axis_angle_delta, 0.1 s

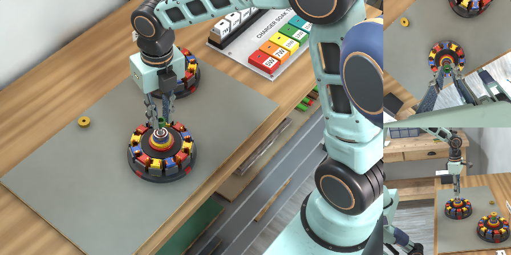R 459 40 152, 0 0 -100, -32 -95 0, 21. Base. Camera -116 623 1106, 41 -49 -77, -77 -64 0

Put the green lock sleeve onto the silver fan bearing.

position: 0.0 0.1 -0.3; rotation: -0.54 0.84 -0.07 0.1; gripper: 0.0
base: 0.0 0.0 0.0
